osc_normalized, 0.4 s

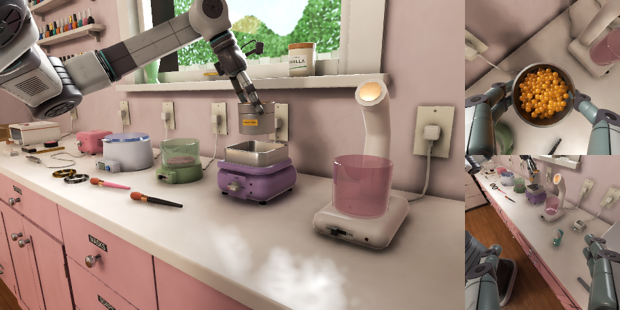R 568 -5 300, -9 82 -56, 99 13 4, 126, tips 0 -75 146, 12 74 147, -12 74 147. L 433 663 216, 43 0 -90, 0 -100 0, 79, tips 0 50 145, 12 -46 147, -12 -46 146. Camera 313 -70 272, 8 97 -23, 100 -9 -3

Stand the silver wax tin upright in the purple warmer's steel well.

[0.000, 0.000, 0.000, 0.000, 0.000, 0.000, -1.00, 0.000, 0.000, 0.000, 0.000, 0.000, 0.000, 0.000, 0.000, 0.000, -0.002, 0.000, -0.086, 0.000, 0.000, 0.000, -0.02, 0.000, 0.000, 0.000, 0.000, 0.000, 0.000, 0.000, 0.000, 0.000]
